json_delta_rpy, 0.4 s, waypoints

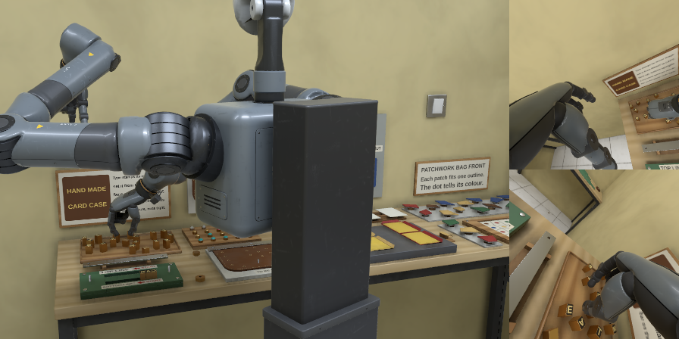R 638 61 74, 24 -6 -97, 59 81 9, 13, tips 17 26 124, 25 67 125, 6 44 75, -13 40 67. L 570 207 414, 0 0 -100, -100 0 0, 71, tips 17 13 122, 29 -105 124, 6 -44 75, -13 -40 67. Base. Camera -787 705 578, 77 -61 -21, -62 -78 0

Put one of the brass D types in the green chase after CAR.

{"right": {"position": {"x": 44.6, "y": -11.3, "z": 1.3}, "rotation": {"roll": -0.9, "pitch": -3.1, "yaw": -15.7}, "thumb": {"thumb_x": -0.8, "thumb_y": -0.1, "thumb_z": 0.2}, "index": {"index_x": -0.3, "index_y": -0.1, "index_z": 0.0}, "middle": {"middle_x": 0.0, "middle_y": 0.0, "middle_z": -0.6}, "ring": {"ring_x": -0.2, "ring_y": -0.1, "ring_z": -0.6}}, "left": {"position": {"x": -0.1, "y": -0.2, "z": 0.1}, "thumb": {"thumb_x": 0.0, "thumb_y": -0.3, "thumb_z": 0.1}, "index": {"index_x": 0.1, "index_y": -0.1, "index_z": 0.0}, "middle": {"middle_x": 0.0, "middle_y": -0.3, "middle_z": 0.3}, "ring": {"ring_x": 0.2, "ring_y": 0.0, "ring_z": -0.1}}}
